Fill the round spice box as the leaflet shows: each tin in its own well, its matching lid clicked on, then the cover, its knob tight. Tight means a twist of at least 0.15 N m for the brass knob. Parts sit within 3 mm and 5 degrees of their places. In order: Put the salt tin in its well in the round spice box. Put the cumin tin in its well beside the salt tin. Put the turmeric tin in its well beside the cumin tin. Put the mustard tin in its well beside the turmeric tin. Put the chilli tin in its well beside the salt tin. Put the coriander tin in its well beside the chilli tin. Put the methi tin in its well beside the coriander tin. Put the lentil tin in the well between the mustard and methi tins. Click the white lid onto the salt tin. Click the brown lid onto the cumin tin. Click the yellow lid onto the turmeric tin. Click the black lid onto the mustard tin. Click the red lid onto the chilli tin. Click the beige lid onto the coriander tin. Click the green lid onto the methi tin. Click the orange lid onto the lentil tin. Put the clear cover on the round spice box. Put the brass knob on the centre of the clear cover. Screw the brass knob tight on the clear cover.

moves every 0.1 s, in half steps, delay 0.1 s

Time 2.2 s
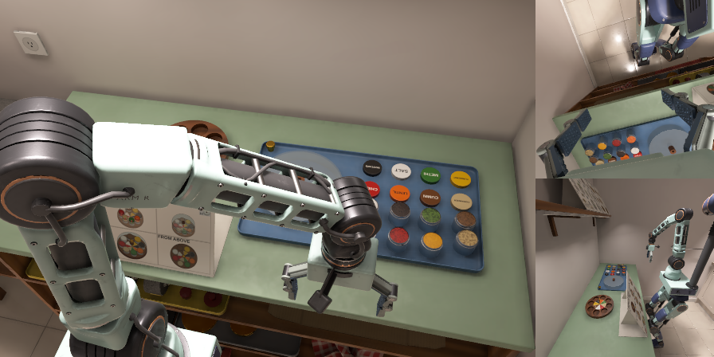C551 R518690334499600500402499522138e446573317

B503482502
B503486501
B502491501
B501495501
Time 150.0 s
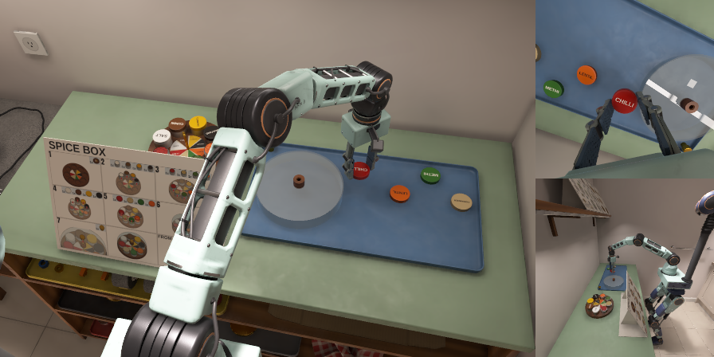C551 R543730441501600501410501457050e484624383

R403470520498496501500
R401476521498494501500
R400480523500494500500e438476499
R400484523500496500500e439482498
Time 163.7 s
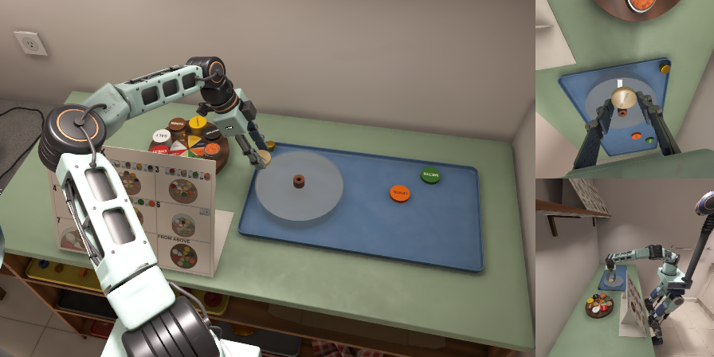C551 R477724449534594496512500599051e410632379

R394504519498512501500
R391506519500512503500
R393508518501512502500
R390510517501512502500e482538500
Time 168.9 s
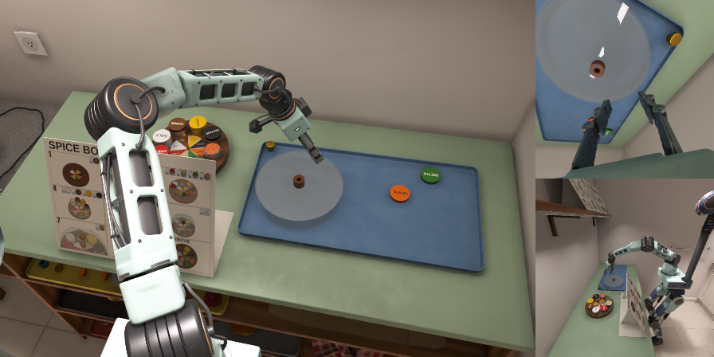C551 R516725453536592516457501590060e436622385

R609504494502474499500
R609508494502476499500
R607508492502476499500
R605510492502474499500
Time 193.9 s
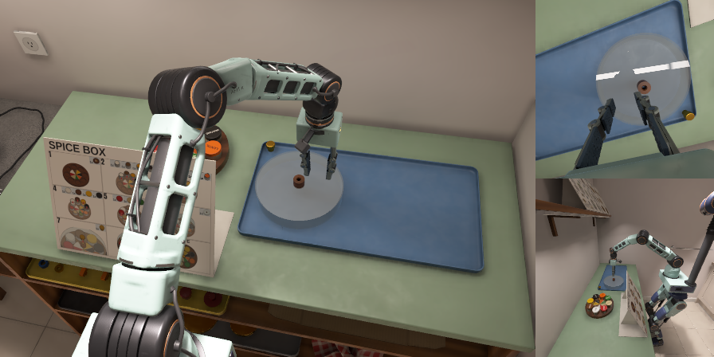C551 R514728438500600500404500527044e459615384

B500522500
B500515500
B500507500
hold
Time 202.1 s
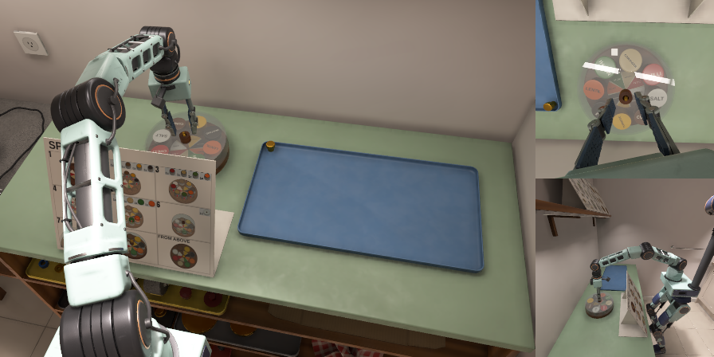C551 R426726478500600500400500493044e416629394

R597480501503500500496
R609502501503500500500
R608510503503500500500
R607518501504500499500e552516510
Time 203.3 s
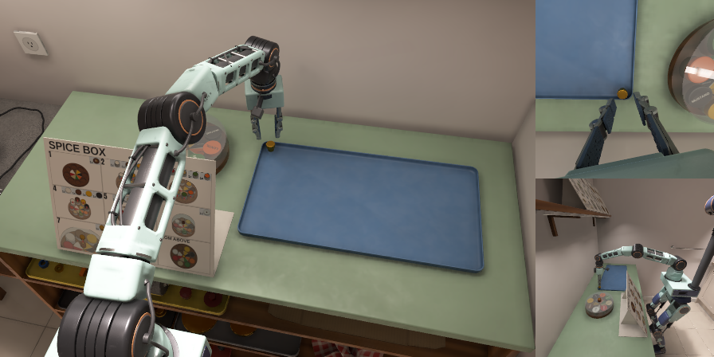C551 R484734479499600507400499493040e449641398

hold
hold
hold
hold
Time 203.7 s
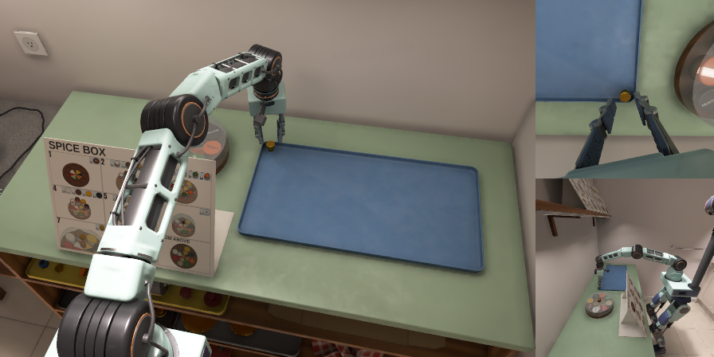C551 R486739479499600509400500493040e449642398

hold
R498512501
R498524501
R498528501
R500522500
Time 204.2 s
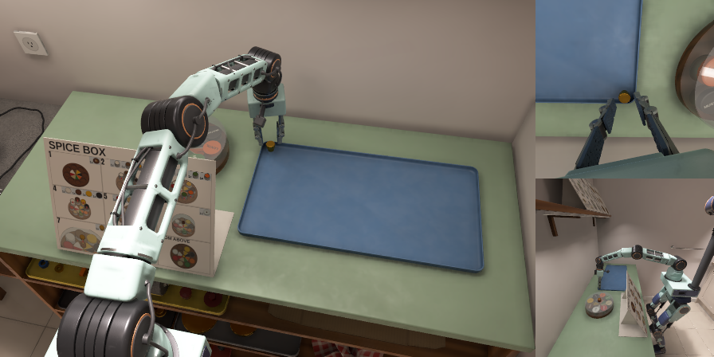C551 R485741479499600509400500493040e449643398

R500514500
hold
R500500500
R500500500500500500460
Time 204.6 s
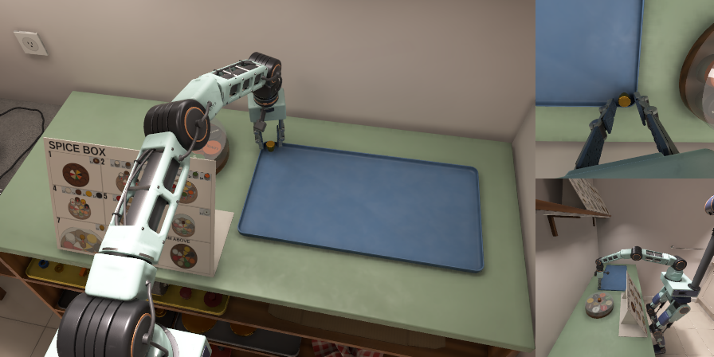C551 R485745479499600509400500493040e449645398

hold
R500500500
hold
hold
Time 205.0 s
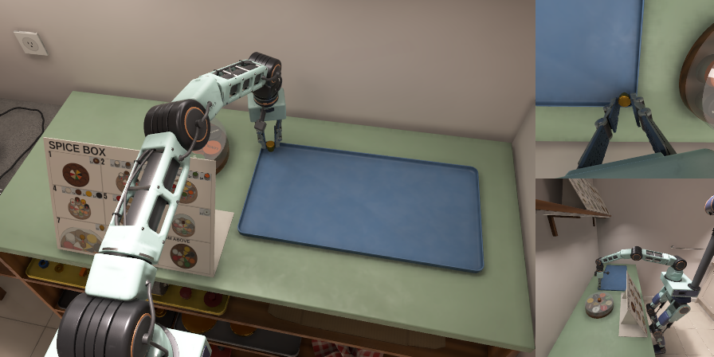C551 R485745479499600509400500493025e449645398

hold
hold
hold
R500482500500498500500
R496464501500496500500
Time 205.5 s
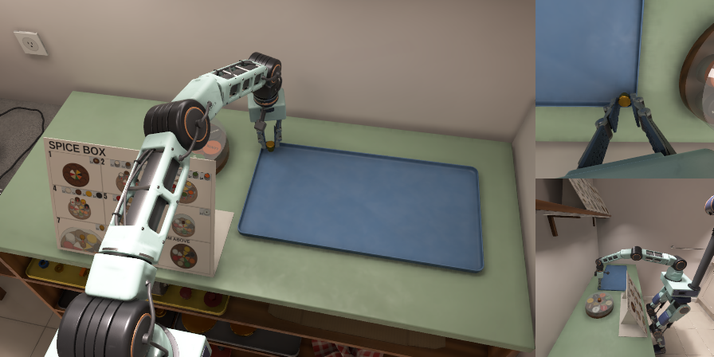C551 R485745479499600509400500493025e449645398

R477442500500486500500
R456434497497474500500
R436436498497470500500
R419448499498468501500
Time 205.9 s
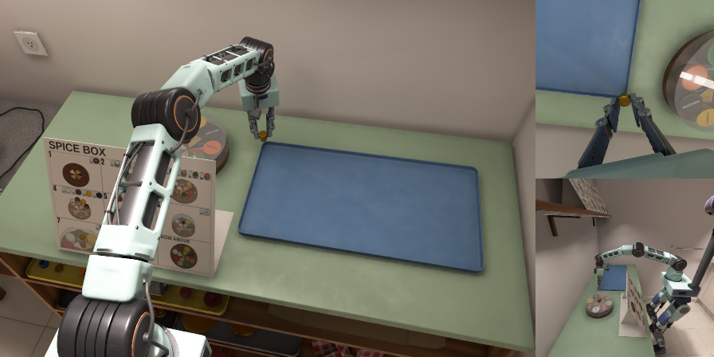C551 R479732479498600509402500479025e446637397

R411458498500466500500
R408464498499466498500
R408470498497468500500
R406474499498468501500e453476489
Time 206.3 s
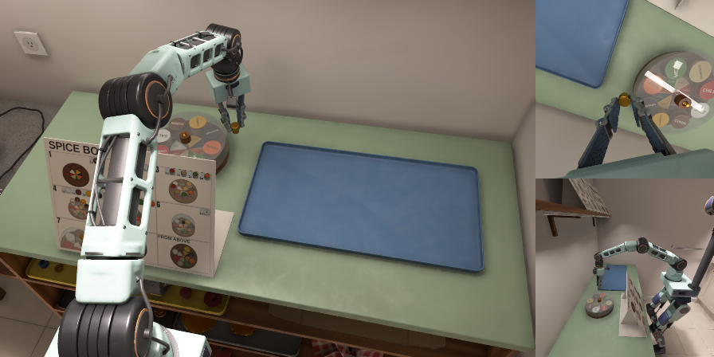C551 R459723478497600508411500455025e437626394

R407478496500468500500
R405478497500468500500
R405482497498468501500
R413490498498472501500
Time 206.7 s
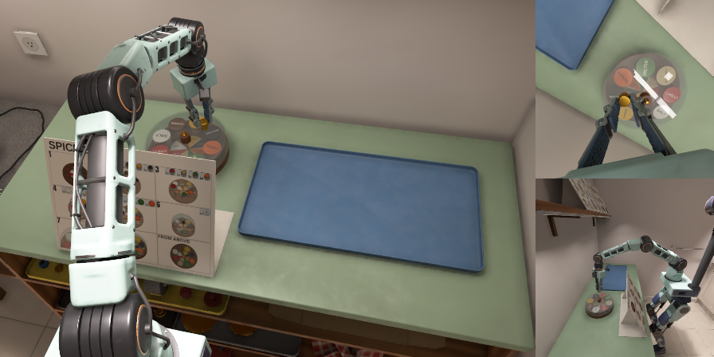C551 R438718478495600507424501435025e427621392

R435500499498478501500
R460506499500486500500
R482506500501494502500
hold
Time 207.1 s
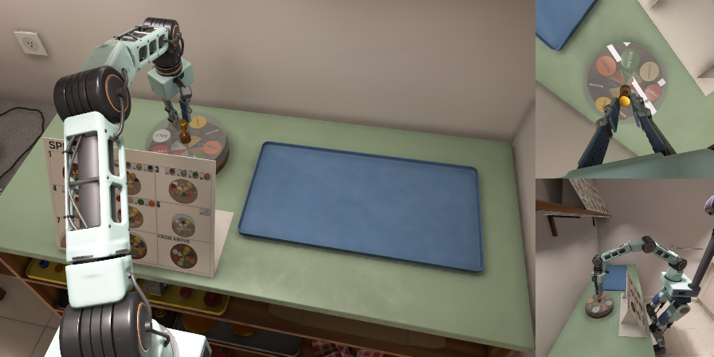C551 R426718477494600505435500424025e422620391

hold
hold
R500508500
R499514498
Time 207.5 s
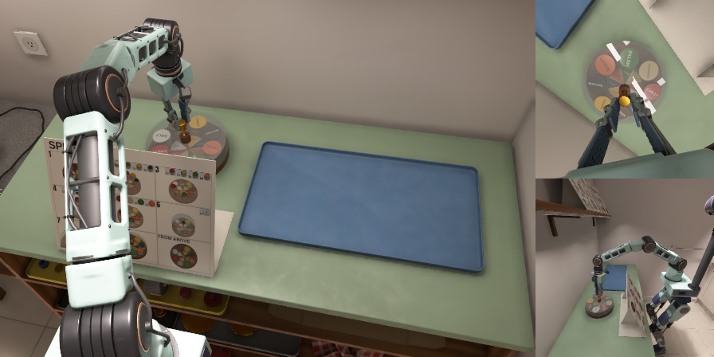C551 R426718477493600506435500424025e422620391

R499518498
R500516500
R500514500
R500512500
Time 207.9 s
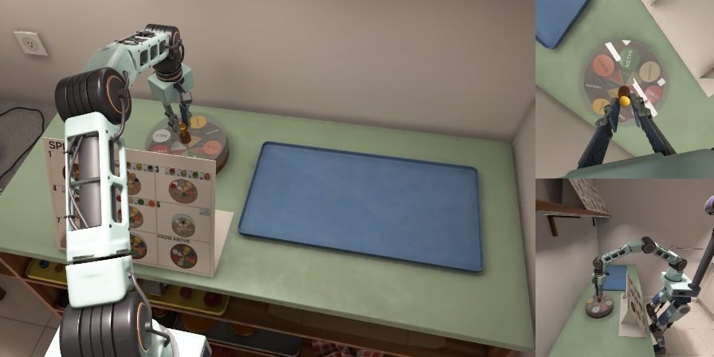C551 R425722477493600506434500424025e421621392

R502508499
R502506499
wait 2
R500504500500528500500
R500504500500558500500
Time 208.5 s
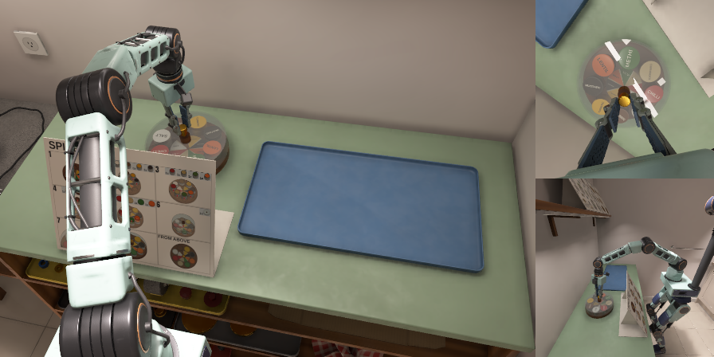C551 R425723477493600506434500424025e422622392

R500504500500568500500
R500504500500570500500
R500502500500570500500e463506496
R498502501500570500500
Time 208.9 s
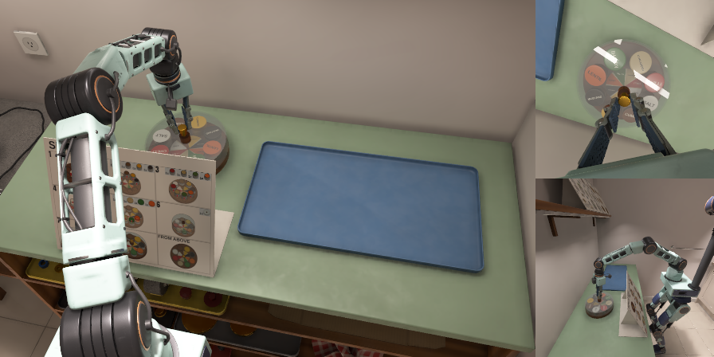C551 R425723477496600508410500456025e417621391

R497502500500570500500
R497502500500564500500
R497502500500540500500
R497502500500514500515
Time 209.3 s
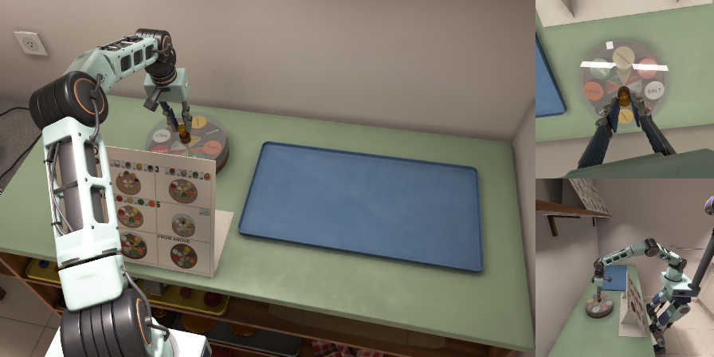C551 R425723477501600509400500507025e410623390

hold
hold
hold
R501500502500492500500
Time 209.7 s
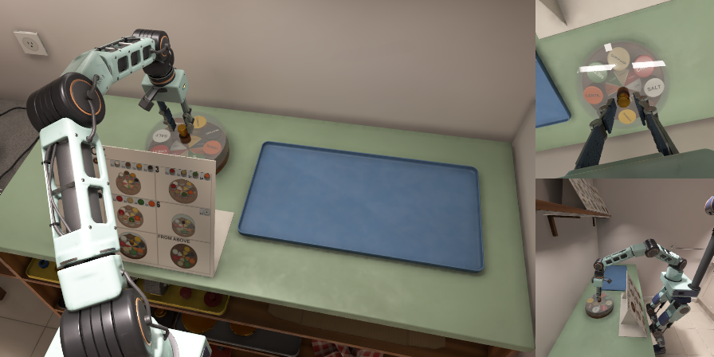C551 R425724477502600508402500519040e410623390

R501504502497458500500
R503506500494424499500
R503504500494408499500
R500502500493406498500
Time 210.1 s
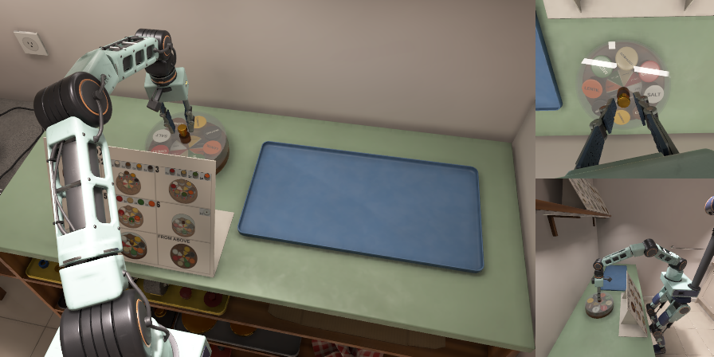C551 R425724477500600507400500497040e413624391

R500500500492406496500
R501502502493404495500
R501502502496404495500
R498500501497404497500e508506504
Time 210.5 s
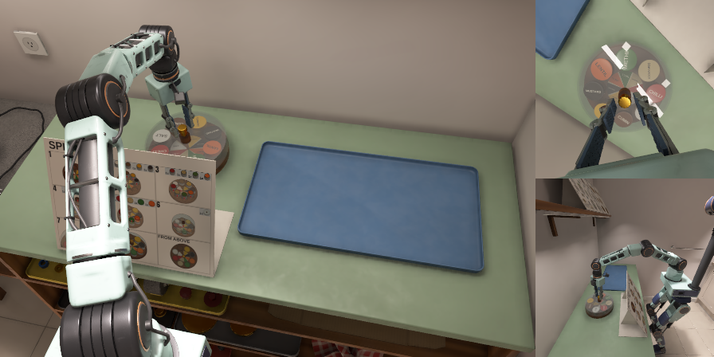C551 R425725478499600501433500425040e419627394

R500500500499402498500
R500500500499404498500
R502500499499404498500
R498500501500406500500
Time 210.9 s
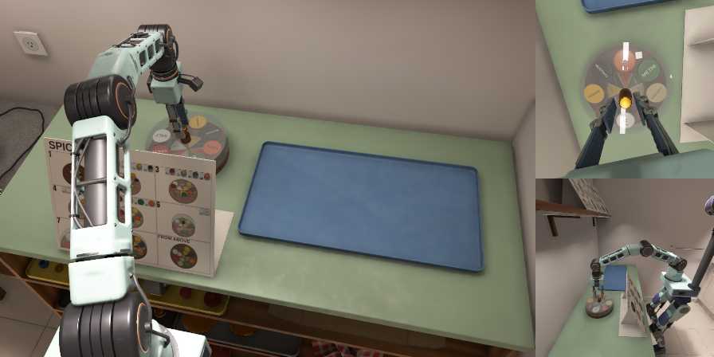C551 R425725478500600500492500400040e422627394

R500500500500404500500
R500500500500404500500
R500500500500404500500
R500500500499404498500e511502501
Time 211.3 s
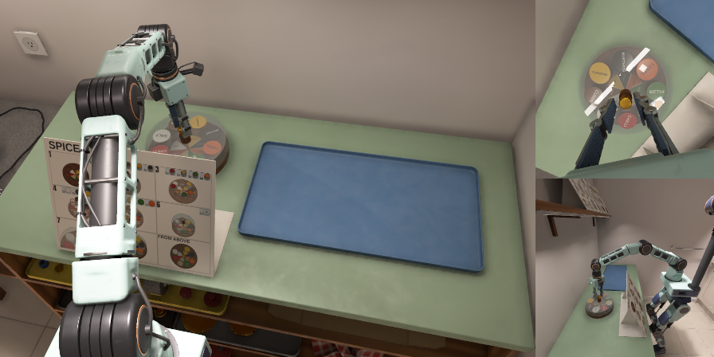C551 R425724478500600500567500426040e427626394

R500500500499414498500
R497500500498420501500
R503500500498440501500e524502501
R503500500500472500500
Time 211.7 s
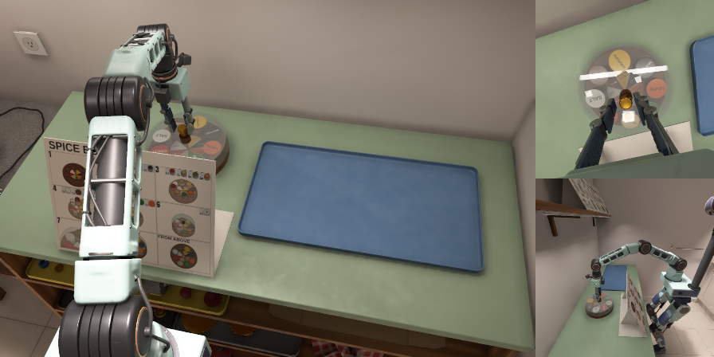C551 R425724478500600500599500484040e430627395

hold
hold
hold
R499498498
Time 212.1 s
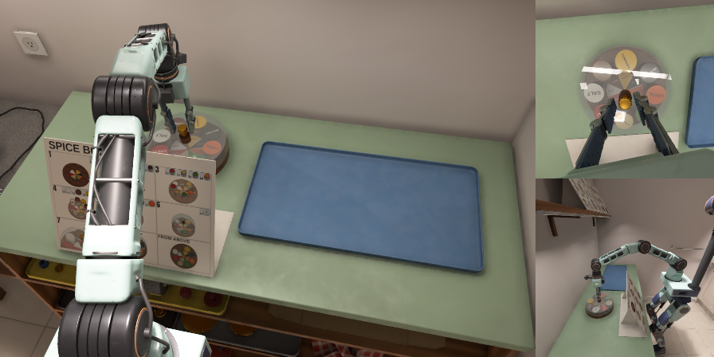C551 R425724478500600500600500497040e432627395

R499496496
hold
hold
hold
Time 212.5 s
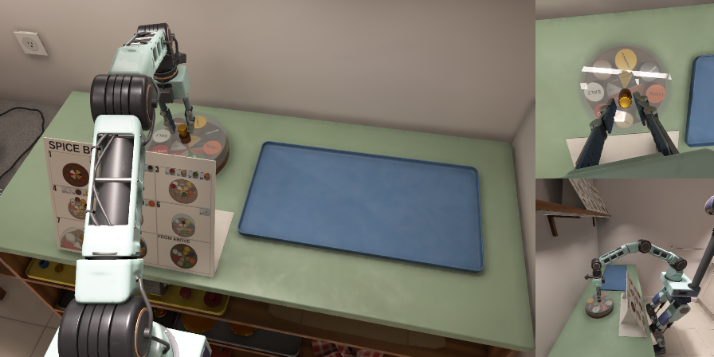C551 R425724477500600500600500496040e432626394

R500502500500500500460
hold
hold
hold
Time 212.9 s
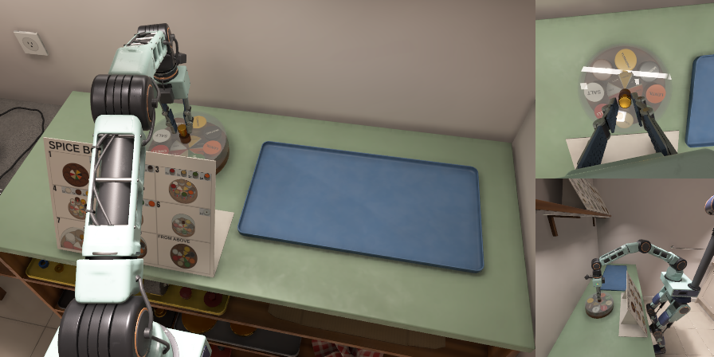C551 R425724477500600500600500496026e432626394

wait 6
R497500500
hold
hold
R497502500500548500500
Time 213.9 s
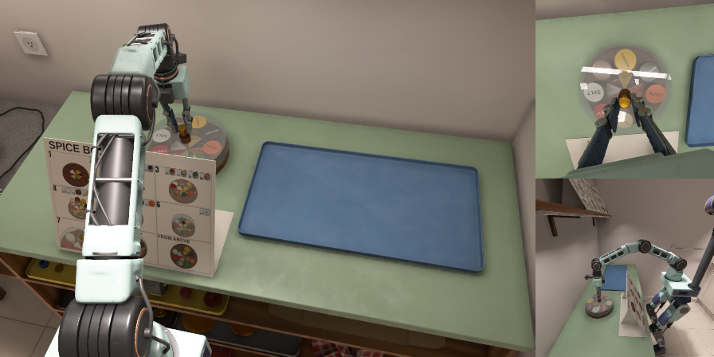C551 R425724477500600500600500496025e432626394

R497502500500598500500
R497502500501614502500
R497502500501614502500
R497502500501616502500
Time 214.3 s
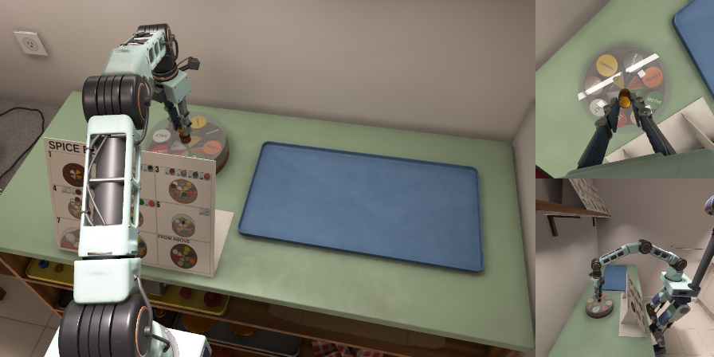C551 R425724477500600500576500435025e429626394

R497502500500616500500
R497502500501618502500
R497502500501618502500
R497502500501614502500
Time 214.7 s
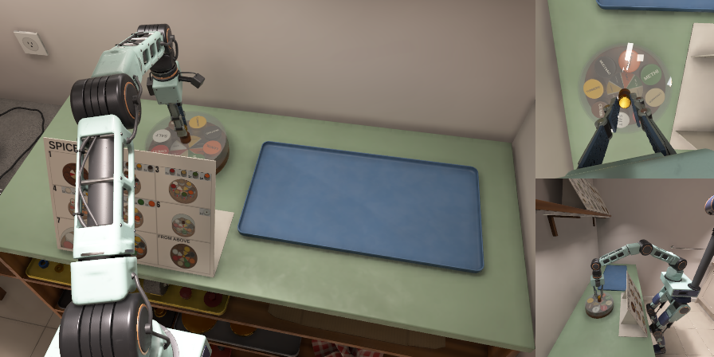C551 R425724477500600500497500400025e424626394

R497502500500616500500
R497502500500614500500e473508499
R496502498501616502500
R496502498503616500500
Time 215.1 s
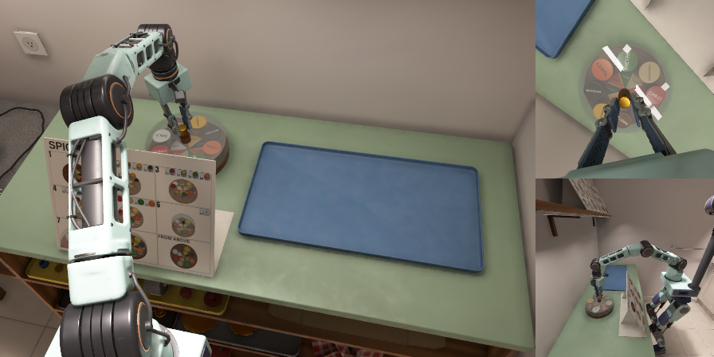C551 R425724477500600500422500438025e420627394

R496502498500616500500
R496502498500614500500
R496502498501616502500
R496502498501616502500e476510499
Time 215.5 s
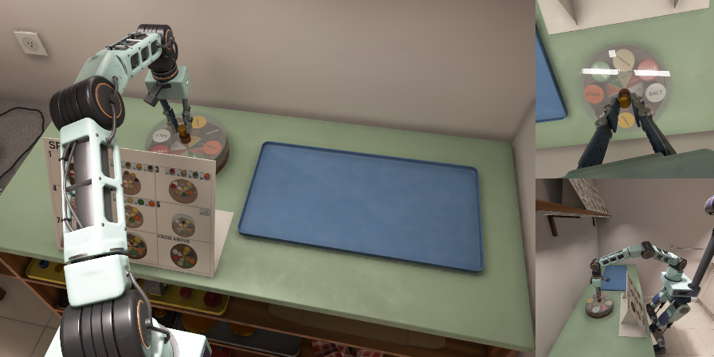C551 R425724477500600500402500520025e416628394

R496502498501616502500
R496502498501614502500
R496502498501614502500
R496502498500616503500
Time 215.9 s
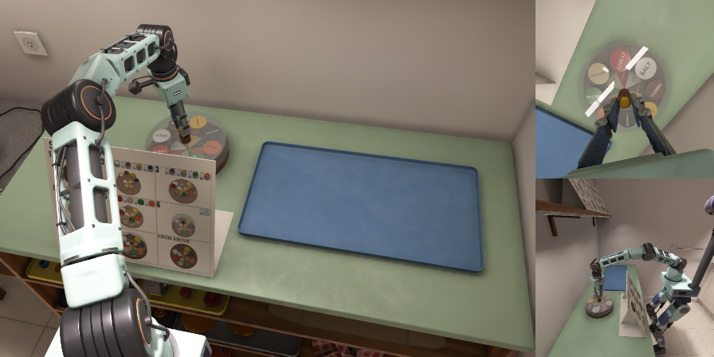C551 R426724477501600500452500588025e411630394

R494502499501616502500
R494502499501614502500e479512496
R494502499501616502500
R494502499503616500500
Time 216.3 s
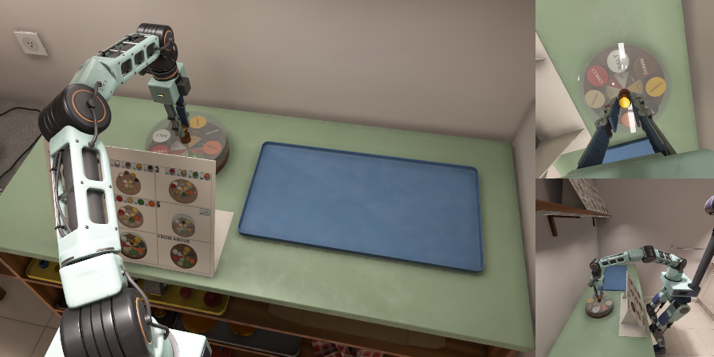C551 R426724477500600499537500593025e408633394

R494502499503616500500
R494502499501616502500
R494502499501606502500e482516500
R494502499500568500500
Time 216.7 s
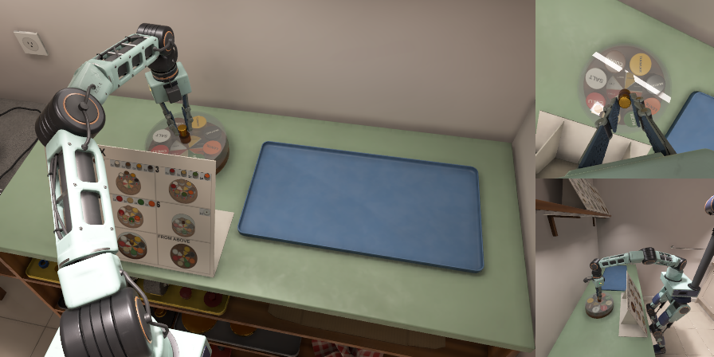C551 R426724477500600500595500531025e405635394

R494502499500524500500
hold
hold
R497502500500498500515
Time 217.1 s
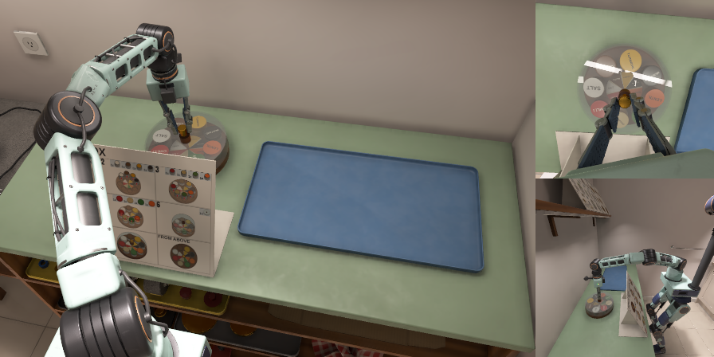C551 R426724477500600500599500512025e403637394

R497500500500490500500
R500500500500452500500
R503498500500408500500
R503500500497390500500
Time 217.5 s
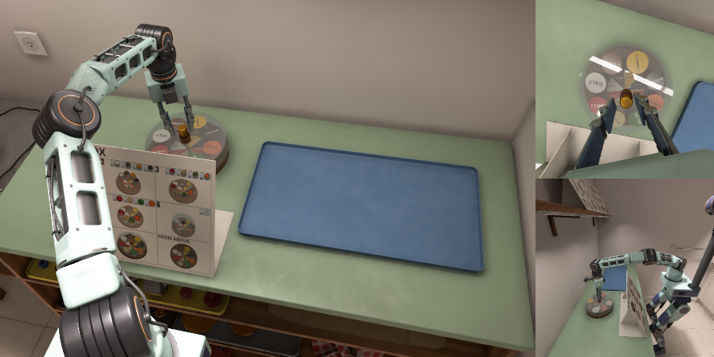C551 R425725477500600500596500528040e404636394

R500500500497384500500
R500500500500384500500
R500498500500384500500
R500500500499386498500e511492501
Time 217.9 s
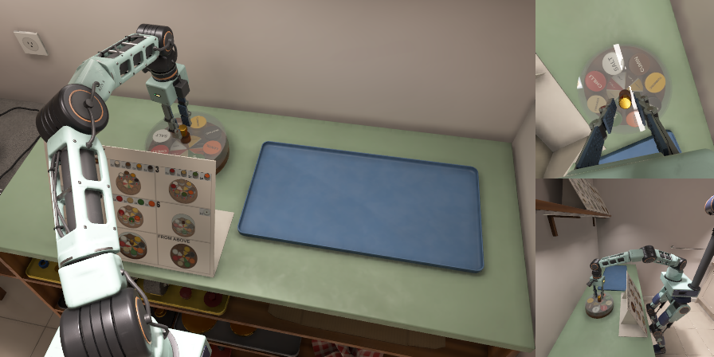C551 R425725477500600500532500595040e407633394

R501500502499386498500
R500500500498386501500
R500500500498386501500
R500500500499386498500
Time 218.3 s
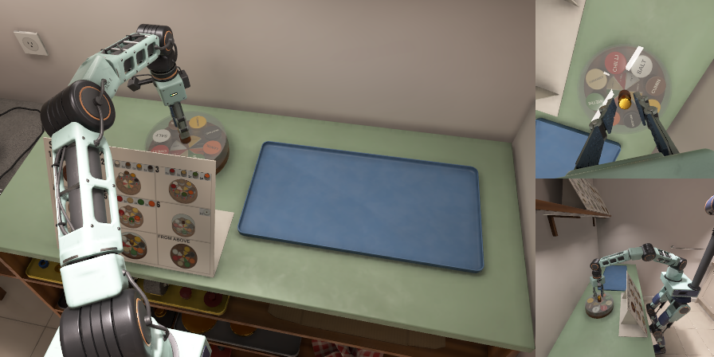C551 R425725477500600500447500585040e411631394

R499500498499386498500e512492498
R500500500499384498500
R500500500498384501500
R500500500498386501500
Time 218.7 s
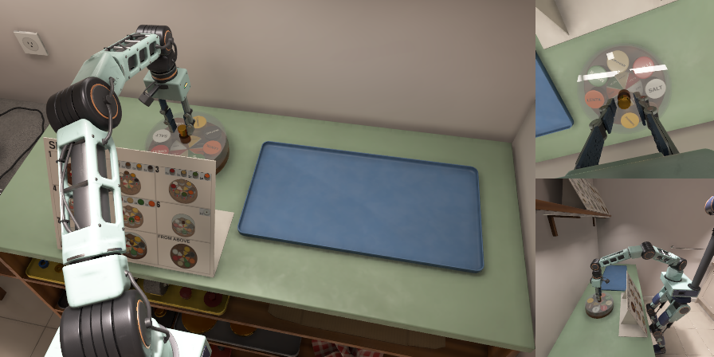C551 R425725477500600500401500514040e414629394

R503500500499386498500
R500500500499386498500
R500500500500386500500e513494500
R500500500500386500500
